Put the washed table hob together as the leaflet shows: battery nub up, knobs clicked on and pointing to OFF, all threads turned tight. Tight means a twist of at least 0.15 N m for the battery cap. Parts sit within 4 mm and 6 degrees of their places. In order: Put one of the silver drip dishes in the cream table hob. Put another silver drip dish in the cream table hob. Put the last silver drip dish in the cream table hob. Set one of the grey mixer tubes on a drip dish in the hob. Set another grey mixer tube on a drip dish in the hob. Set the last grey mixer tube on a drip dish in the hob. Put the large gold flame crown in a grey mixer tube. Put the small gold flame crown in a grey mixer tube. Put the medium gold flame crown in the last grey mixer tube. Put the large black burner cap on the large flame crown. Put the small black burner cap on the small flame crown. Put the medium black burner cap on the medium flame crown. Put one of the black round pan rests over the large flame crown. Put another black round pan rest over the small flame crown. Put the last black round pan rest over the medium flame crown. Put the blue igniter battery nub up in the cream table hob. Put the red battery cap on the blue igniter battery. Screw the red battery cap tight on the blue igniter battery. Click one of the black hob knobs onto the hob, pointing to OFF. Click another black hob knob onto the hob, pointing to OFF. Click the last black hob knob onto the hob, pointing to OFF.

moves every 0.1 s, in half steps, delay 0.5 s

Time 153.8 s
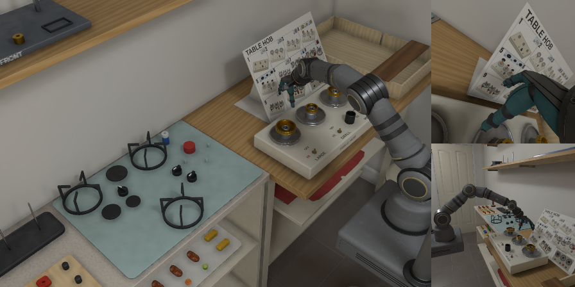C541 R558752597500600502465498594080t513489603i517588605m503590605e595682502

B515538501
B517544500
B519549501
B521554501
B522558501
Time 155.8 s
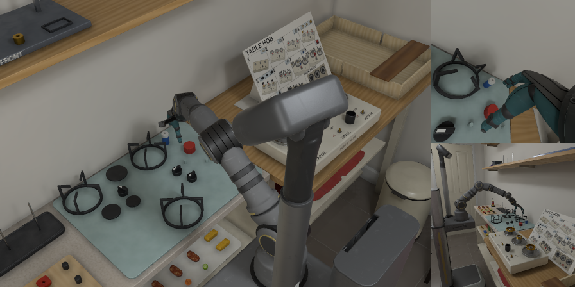C541 R456752550500600502464498593080t513489603i517588605m503590605e495682457

B514537500
B512530500
B509524500
B507518501
B504511501
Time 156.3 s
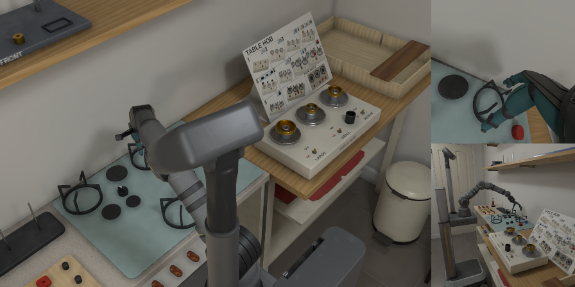C541 R427752537500600502464498593080t513489603i517588605m503590605e466682443

B502505500
hold
hold
hold
R496528506
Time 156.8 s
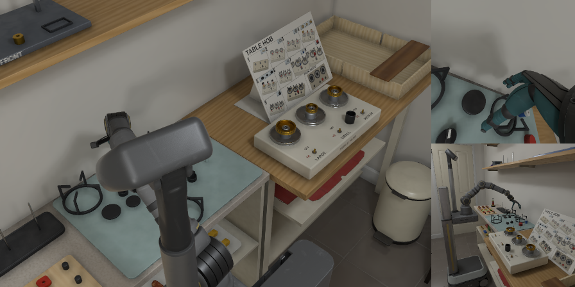C541 R412752530500600502464498593080t513489603i517588605m503590605e451682436

R492558511
R490590516
R489602519
R490602516
R494592510
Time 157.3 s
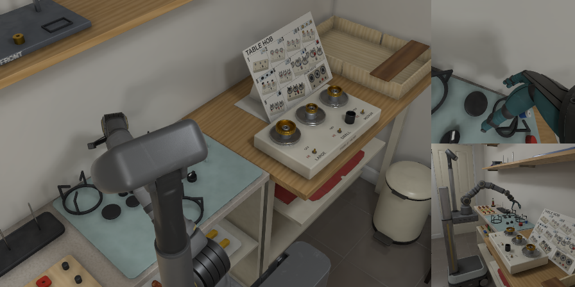C541 R411752529500600502464498593080t513489603i517588605m503590605e450682436

R496572505
R501552502
R500528500
R500512500
hold
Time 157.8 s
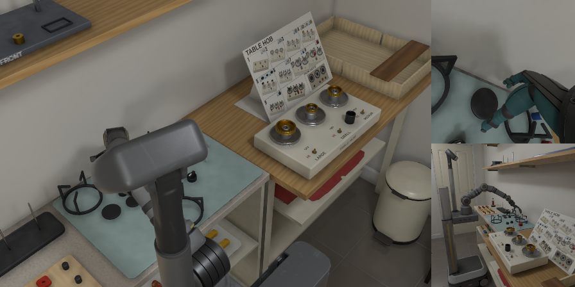C541 R409772532500600501464499593080t513490603i517588605m503590605e447693443

hold
hold
hold
Rt500504501i500495501m500495500
hold
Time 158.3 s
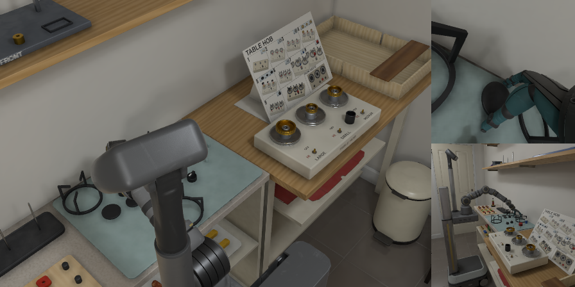C541 R408780533500600502464498593080t513490603i517588605m503590605e446697445

Ri500496500m500494500
Rt500507500i500502499m500494500
Ri500506498m500494500
Rt500506500m500494500
Rt500501500m500494500
Rm500494501
Rt500506501i500502500m500499501
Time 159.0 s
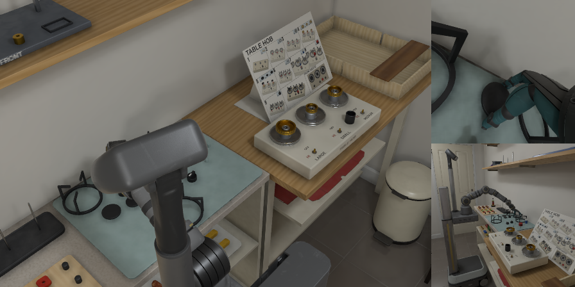C541 R408780533500600502464498593077t513493604i517581607m503584605e446697445

Rt500512501i500498500m500498500
Rt500517501i500495501m500497500
Ri500495501m500495500
R501492502i500496501m500493500
R501476502i500495501
R501448502
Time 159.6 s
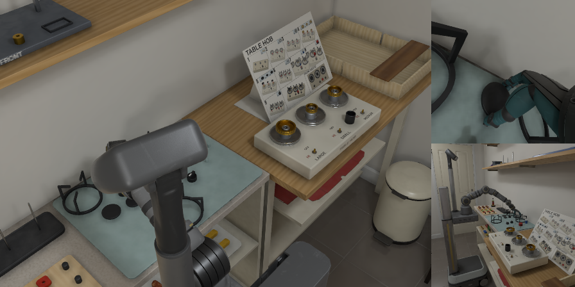C541 R408780533500600502464498593072t513497604i517584606m503579605e446697445

R502416499
R504394495500498500500
R511384495500494500500
R525392501500486500500
R544410511500474500500
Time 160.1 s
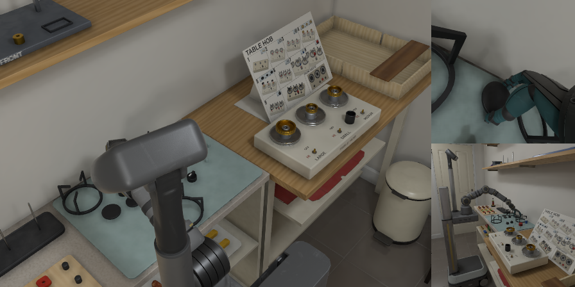C541 R409778533500600501464499593067t513501605i517582606m503580605e446696445

R557434523500468500500
R559456528500468500500
R546474524500476500500
R527488513
R510496506
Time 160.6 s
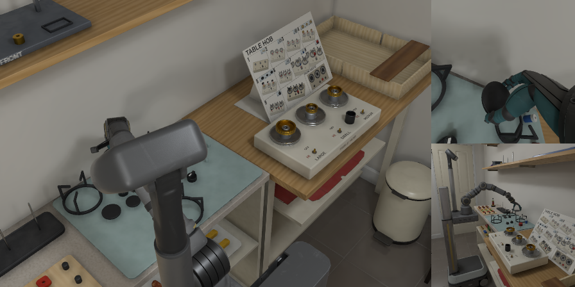C541 R411756532500600502459498591067t513501605i517582606m503580605e451685440

hold
hold
hold
hold
hold
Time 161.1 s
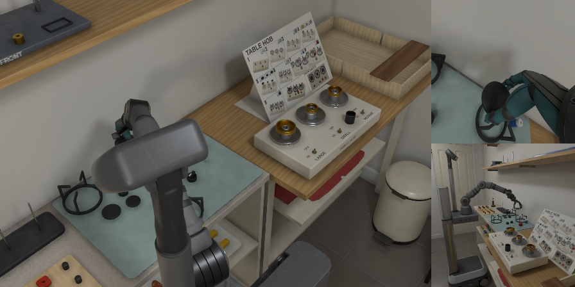C541 R421749537500600502443498582067t513501605i517582606m503580605e462681445

R499500498
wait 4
B498497500
B494491500
B490483500
B486476500
B482470500
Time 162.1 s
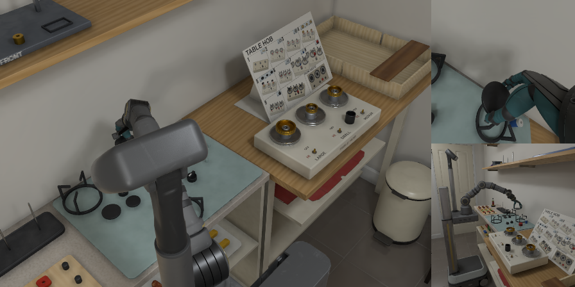C541 R421749537499600501443498582067t513501605i517582606m503580605e462682445

B478465500
B475459499
Rt499513500m501492500 B472453499
B470449500
B467445500
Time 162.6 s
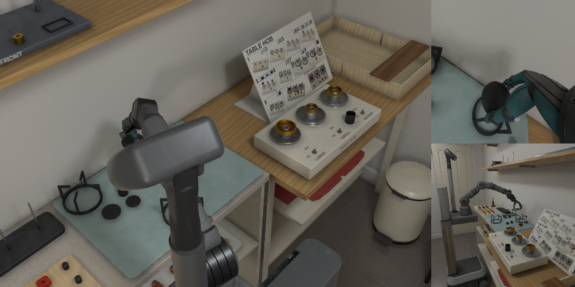C541 R430749539500600501443499582067t513501605i517582606m503580605e473682448

B465442499
B464440499
B463439500
B462438500
B462437500
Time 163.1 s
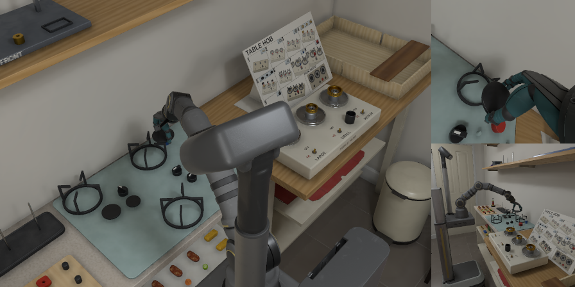C541 R454749546500600501443499582067t513501605i517582606m503580605e495682454

B463438499
B464440499
B466443500
B467446500
B469450500
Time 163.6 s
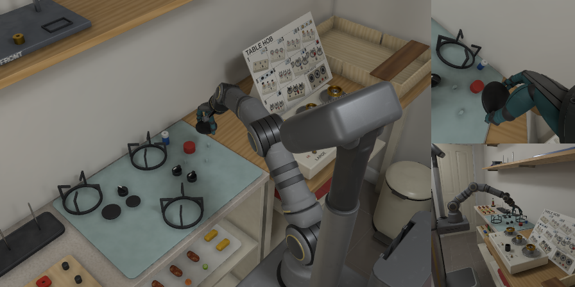C541 R494749557499600501443499582067t513501605i517582606m503580605e539682466

B472454499
B476459499
B479465500
B483471500
B487477500
